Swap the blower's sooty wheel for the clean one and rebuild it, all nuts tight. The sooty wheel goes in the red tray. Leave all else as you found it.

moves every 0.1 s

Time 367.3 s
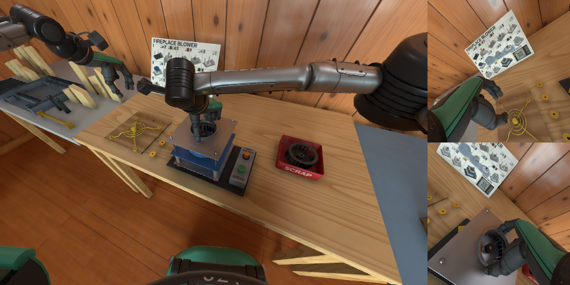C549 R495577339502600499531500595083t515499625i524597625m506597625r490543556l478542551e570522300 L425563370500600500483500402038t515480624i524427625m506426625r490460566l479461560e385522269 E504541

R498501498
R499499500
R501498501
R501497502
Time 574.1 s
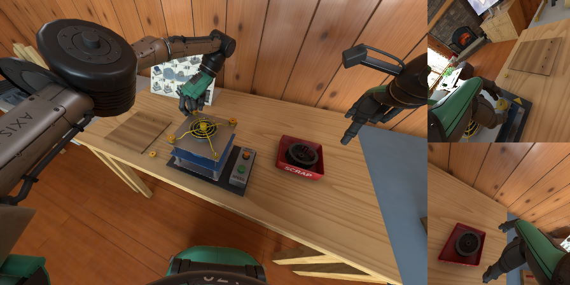C549 R591562323500600500561500579096t515488623i523606624m506606626r490540566l478539560e632527240 L485579363500600500585500553033t515477624i524429625m506429625r490460566l479461559e463521306 E504541

hold
Lt500497500i500503500m500503500
Lt500495500i500505500m500505500
Lt500495500
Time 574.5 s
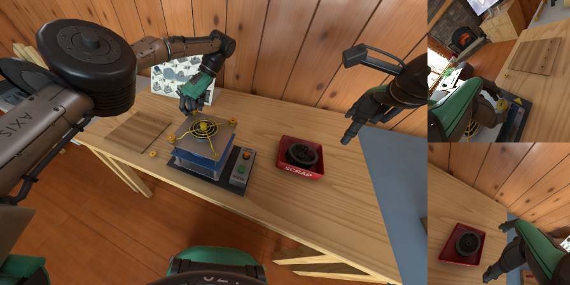C549 R591562323500600500561500579096t515488623i523606624m506606626r490540566l478539560e632527240 L485579363500600500585500552030t515476624i524431625m506431625r490460566l479461559e463521306 E504541

Lt500495500i500505500m500505500
L500499500500502500500t500496500i500505500m500505500
L500500500500504500500t500501500i500505500m500505500
L500500500500509500500i500500499m500505500
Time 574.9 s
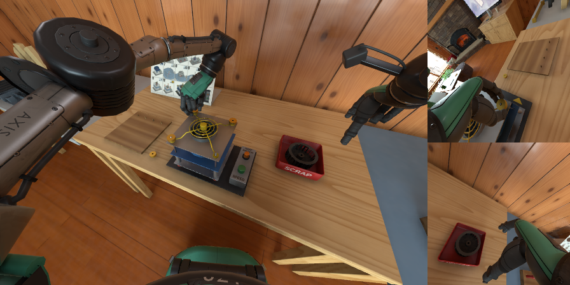C549 R591562323500600500561500579096t515488623i523606624m506606626r490540566l478539560e632527240 L485579363500600500587500550021t515473625i524436626m506437625r490460566l479461559e462520306 E504541

L500500500500517500500t500494498i499503499m500501499
L500500500500534500500t501486497i499507498m500504498r500500498l500500498
L500499501501549500500t501481495i499510498m500507497r500500497e466469496
L500499501501556500500t501485496i499509498m500507497l501500497
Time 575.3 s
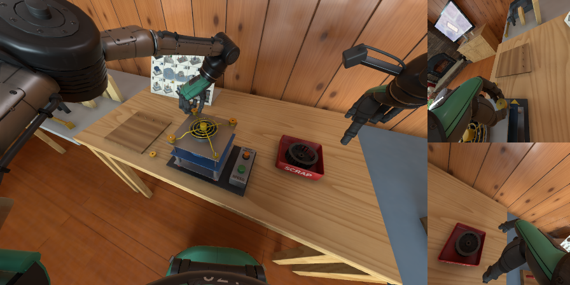C549 R591562323500600500561500579096t515488623i523606624m506606626r490540566l478539560e632527240 L485579363500600500599500515019t515471624i524436625m506438625r490460565l479461558e452512306 E504541

L500499500500557501500t502484495i498509497m500508496r500500497e460473490
L500499500500557501500t503482495i498510497m500509496r500500497l501499497
L501499500500557501500t503481494r500500497e454484486
L501499500500557500500r500500497l500500498
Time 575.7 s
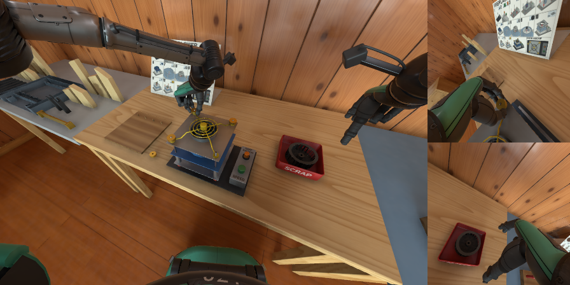C549 R591562323500600500561500579096t515488623i523606624m506606626r490540566l478539560e632527240 L485580363500600500569500427018t515470624i524437626m506438625r490460561l479460555e434503301 E504541

L501499500500557500500r500500497l500500498e451498483
L501499500500557500500
L501499500501556500500e458509483
L501499500501550500500i498511496r499499498l500499499
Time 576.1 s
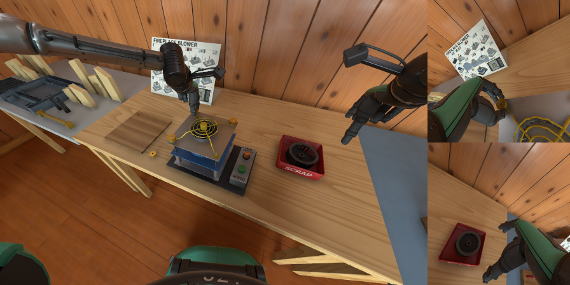C549 R591562323500600500561500579096t515488623i523606624m506606626r490540566l478539560e632527240 L485579363500600499491499400017t515470624i524437626m506438625r491460558l479460553e415504293 E504541

L501498499501543500500
L502499499500539500500
L502499499500538500500r500498499l500499499
L501499499500539500500e490536503
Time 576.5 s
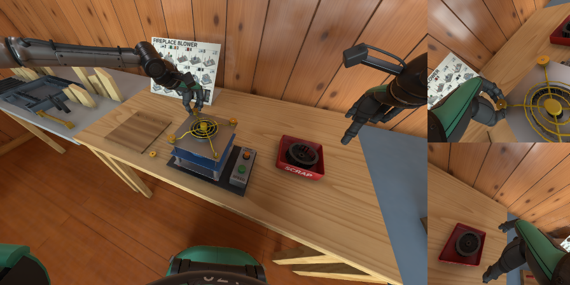C549 R591562323500600500561500579096t515488623i523606624m506606626r490540566l478539560e632527240 L485579363499600500435499424017t515470624i524437625m506438625r490459557l478459552e407512291 E504541

L501499499500540500500e495547508
L501499499500544500500e506550512
L501499499500546500500e518541516
L501500499500533500500
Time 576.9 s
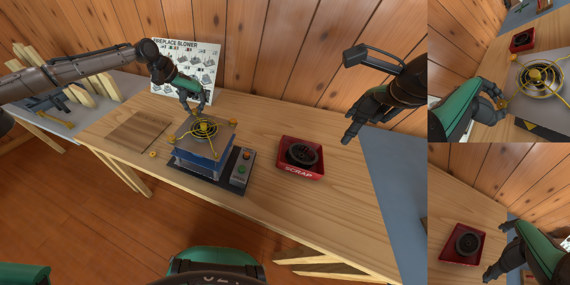C549 R591562323500600500561500579096t515488623i523606624m506606626r490540566l478539560e632527240 L485579363500600500403500478017t515470624i524437625m506439625r490458556l478458551e409531296 E504541

L501500498500514500500
L501499498
hold
Lt501482495i498509497m500506498r500499499
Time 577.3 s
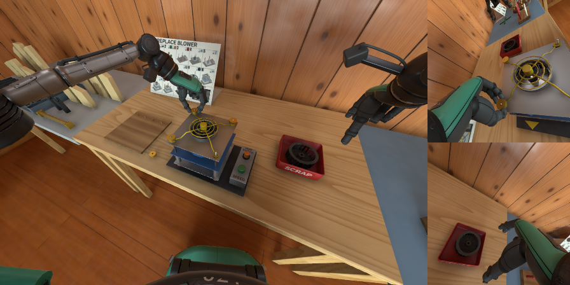C549 R591562323500600500561500579096t515488623i523606624m506606626r490540566l478539560e632527240 L485579363501600500401501490018t515471624i524437625m505439625r490457556l478458551e411532297 E504541

Lt501485496i498508498m500504499
Lt501487497i498507498
Lt501488497m501503499
L500500499500501501500t501489497i499506498
L500500499500506501500t501490497
L501500498500512501500m500502499
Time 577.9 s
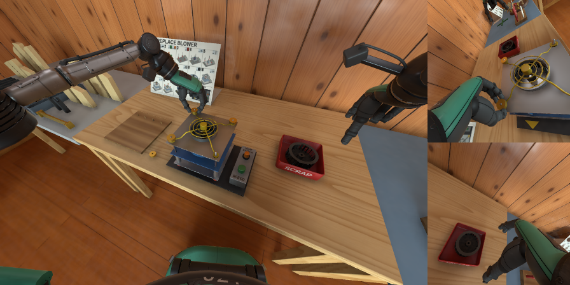C549 R591562323500600500561500579096t515488623i523606624m506606626r490540566l478539560e632527240 L485579363500600500400500496019t515471624i524437625m506438625r490457556l478458551e412533298 E504541

L501500498500515500500t500491498
L500500498500516500500i499505499
L500500499500516501500m500503499
L500500499500516501500t501491498
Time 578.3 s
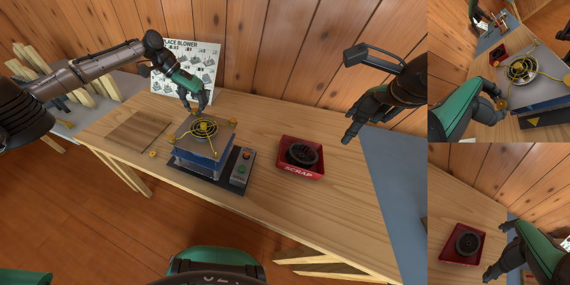C549 R591562323500600500561500579096t515488623i523606624m506606626r490540566l478539560e632527240 L485579363501600500401501516019t515471624i524437626m506438625r490457556l478458551e417534301 E504541

L501500499500511501500
hold
L500500498500501500500m501502499
hold
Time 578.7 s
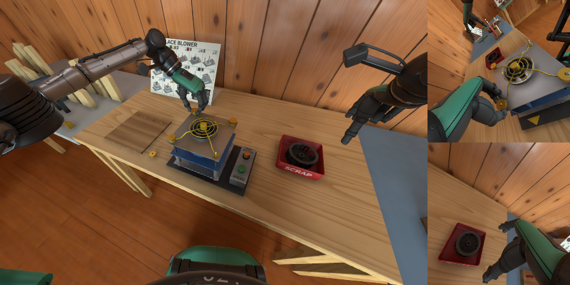C549 R591562323500600500561500579096t515488623i523606624m506606626r490540566l478539560e632527240 L485579363501600500403501526019t515472625i524437626m506439625r490457556l478458551e420534302 E504541

Lt500492498i499504499
L500500499t500497499i500502499m500501499
Lt500501500i500499500m499500500
L500500499500499501500m499499500
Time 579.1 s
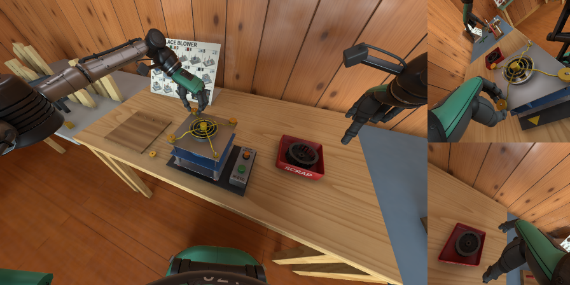C549 R591562323500600500561500579096t515488623i523606624m506606626r490540566l478539560e632527240 L485579363501600500403501526021t515473625i524437625m505438625r490457556l478458551e420534302 E504541

L500500499500497501500t500501500i500498500m500498500
L499500499500492500500t501502500i500497500m500497500
L499500500500485500500t501504500i500495500m500494500r500500501e485496493
L499499500500470500500t500505500i500494500m500493500r500501502l500501501
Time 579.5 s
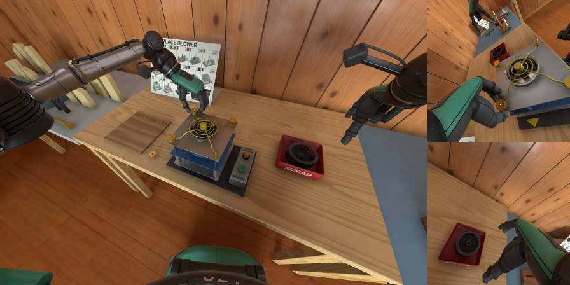C549 R591562323500600500561500579096t515488623i523606624m506606626r490540566l478539560e632527240 L485579363500600500400500508028t515476625i524432625m505433625r490457556l478458551e417534301 E504541

L499498500500456500500t500502500m501495500r500502506l501502505
L499499499500451499500r500501504l500502504
L500498499501453498500r500501506e477484484
L500499499501455499500r500501505l501502503
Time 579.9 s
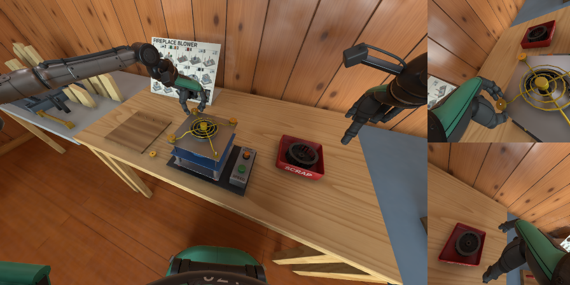C549 R591561323500600500561500579096t515488623i523606624m506606626r490540566l478539560e632526240 L485579363500600500418500442033t515478625i524429625m506430625r490459562l478461555e405529293 E504541

L500499500500456499500l501501503
L501499500500456499500e501494500
L500500500500454500500r500500501
L500500500500452500500l500500501
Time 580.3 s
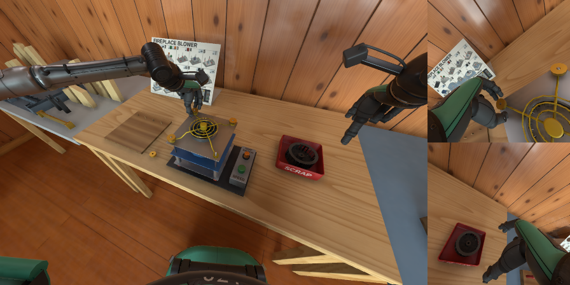C549 R591562323500600500561500579096t515488623i523606624m506606626r490540566l478539560e632527240 L485579363500600499464499407033t515478625i524429625m506430625r490460565l479462558e405525293 E504541

L500499500501465500500
L500498501501485500500
Ll500499501
L500500500
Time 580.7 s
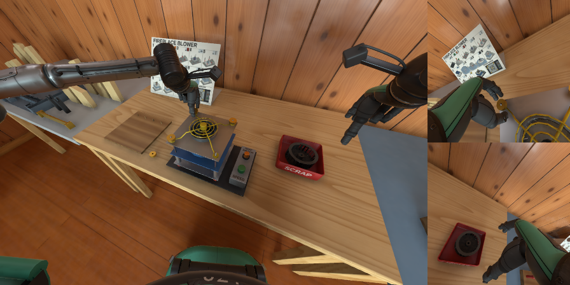C549 R591562323500600500561500579096t515488623i523606624m506606626r490540566l478539560e632527240 L485579363501600501494501400033t515478625i524429625m506430625r490460566l479461559e409524295 E504541

Lt500497500i500502500m500501500
Lt500494500i500505500m500505500
L500500499t500494500i500505500
Lt500494500i500505500m500505500
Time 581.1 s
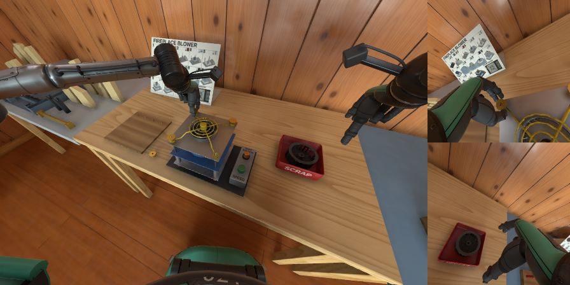C549 R591562323500600500561500579096t515488623i523606624m506606626r490540566l478539560e632527240 L485579363500600500494500400023t515472625i524434625m506434625r490460566l479461560e409524296 E504541

Lt500495500i500505500m500505500
Lt500500499i500505500m500505500
Lt500494498i499503499m500502499
L500500500500501500500t501486496i498506498m500505498r500500497l500500498
L500500499500502500500t502479493i498509497m500508496l501500497
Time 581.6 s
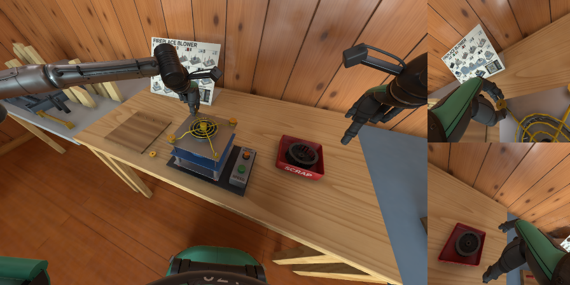C549 R591562323500600500561500579096t515488623i523606624m506606626r490540566l478539560e632527240 L485579363500600500494500400020t515471624i524436625m506436625r490460565l479461559e409525295 E504541

L500500499500510500500r500500497
L500500500500521500500t502480493i499511496m499509496r500500497l501499497
L500499500500527501500t501481494i498511497
L500499500500528501500r500500497l500500498
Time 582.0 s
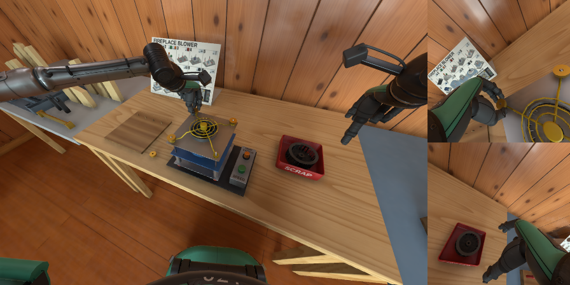C549 R591562323500600500561500579096t515488623i523606624m506606626r490540566l478539560e632527240 L485579363500600500468500405017t517469624i524436625m505437625r490460561l479460555e406526293 E504541

L500499500500529500500i498510497r500500497l500500498
L500499500500530500500e496503497
L500500500500529500500t499481494m501508497r500499497l500499498
L500500500500529500500
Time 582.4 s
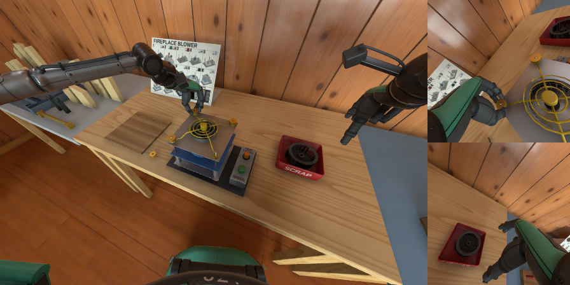C549 R591562323500600500561500579096t515488623i523606624m506606626r490540566l478539560e632527240 L485580363500600500428500431017t517469624i524436625m505437625r491459558l479460553e404528292 E504541

L500500500500530500500
L501500499501529500500t498481494r499499499l500499499
L501500499501520500500
hold
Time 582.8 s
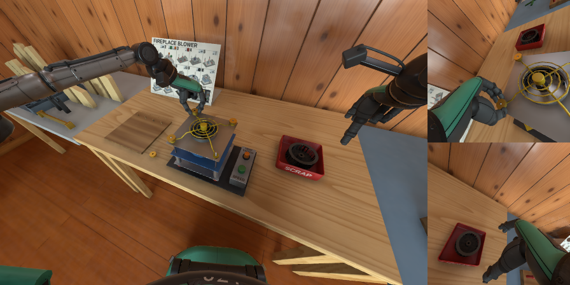C549 R591562323500600500561500579096t515488623i523606624m506606626r490540566l478539560e632527240 L485579363500600500409500459017t517469624i524436625m506437625r490458556l478458552e406532294 E504541

Lt497481493r500499499
hold
Lt496482494i499509497m500507497l500500499
Lt496485495i499507498m500505498
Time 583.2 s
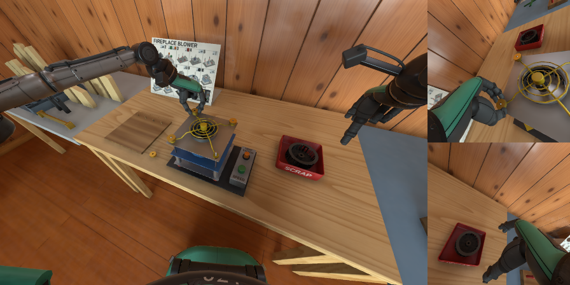C549 R591562323500600500561500579096t515488623i523606624m506606626r490540566l478539560e632527240 L485580363500600500409500459017t517469624i524437625m506437625r490457556l478458551e406532294 E504541

Lt496487496i499506498m500504498
Lt496489497
L500500500500501500500i499505499m501504499
L500500500500506500500t496490497m501503499
L500500499500512501500i499504499
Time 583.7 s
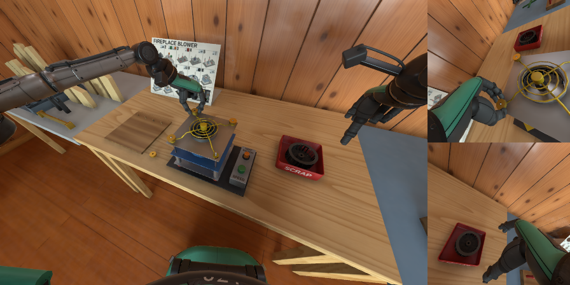C549 R591562323500600500561500579096t515488623i523606624m506606626r490540566l478539560e632527240 L485579363501600500407501463018t516470624i524436625m506437625r490457556l478458551e406532294 E504541

L501500499500516501500t495491498
L501500499500517500500e510501507
L500500499500516500500
L500500499500516500500
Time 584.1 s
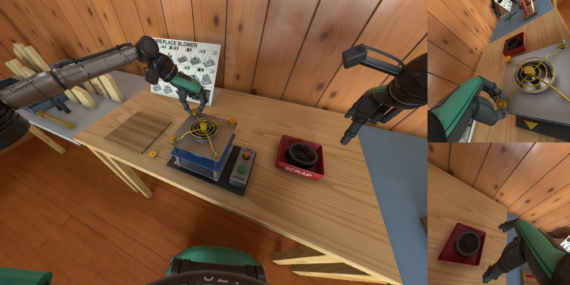C549 R591562323500600500561500579096t515488623i523606624m506606626r490540566l478539560e632527240 L485579363500600500401500485019t515470625i524436625m506436625r490457556l478458551e410533297 E504541

L500500499500511500500
hold
L500500501t497491497i500502499
hold
Lt498490497
Lt498484495i499505499m500508497r500500501l501500501
Lt499480493i499507498m500510496
Lr500499500
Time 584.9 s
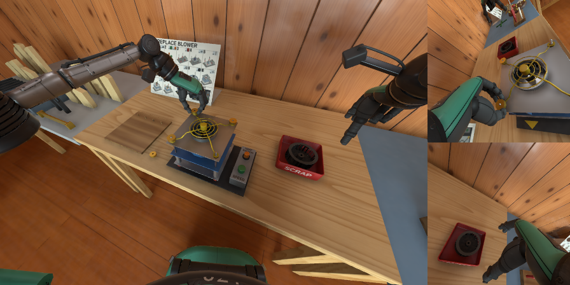C549 R591562323500600500561500579096t515488623i523606624m506606626r490540566l478539560e632527240 L485579363501600500400501495018t515470624i524438625m507436625r490457556l478458551e412534298 E504541

L500500501500501501500i499507498
L500500501500509501500m499510496l500500499
L500500501500519500500
L501500500500524500500
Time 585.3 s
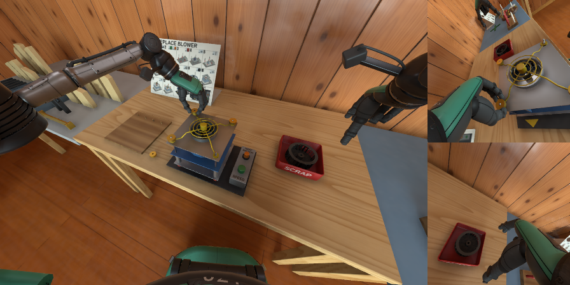C549 R591562323500600500561500579096t515488623i523606624m506606626r490540566l478539560e632527240 L485579363500600500400500509017t517469624i524437625m506436625r490457556l478458551e415535300 E504541

L501500500500526500500
L501500500500526501500
L501500499500526501500e530496511
L501500499500526501500t494481494i498508498
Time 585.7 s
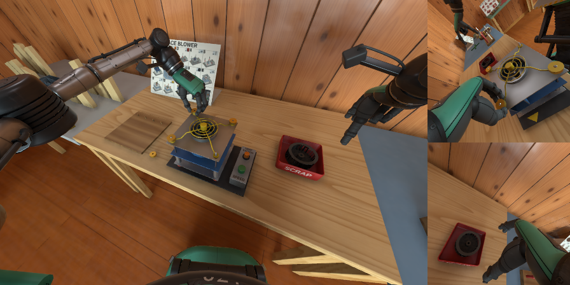C549 R591562323500600500562500579096t515488623i523606624m506606626r490540566l478539560e632527240 L485579363500600500411500545017t518469624i524437625m506437625r490457556l478458551e427534305 E504541

L501500499500527501500
L501500499500527501500
L501500500500526501500
L501500499500518501500
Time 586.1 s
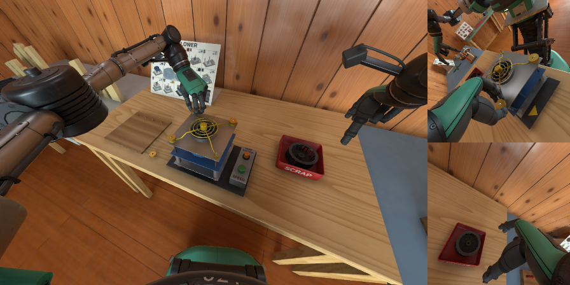C549 R591562323500600500561500579096t515488623i523606624m506606626r490540566l478539560e632527240 L485579363500600500434500575017t518469624i523437625m506437624r490457556l478458551e442533308 E504541

Lt492481493m500508497
L501500499500502500500
hold
Lt494483495i500507498m500506498
